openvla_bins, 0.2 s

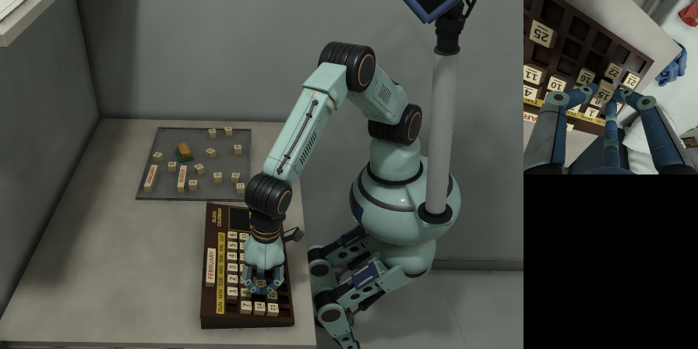R -2 253 1125, -6 84 54, 4 54 -84, 18, tips 0 -30 148, 9 6 147, -9 6 147. Base. Camera 960, 2 -80 -60

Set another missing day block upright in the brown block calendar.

129 130 126 128 127 127 6 128 128 128 128 128 128 128 128 128 128 128 128
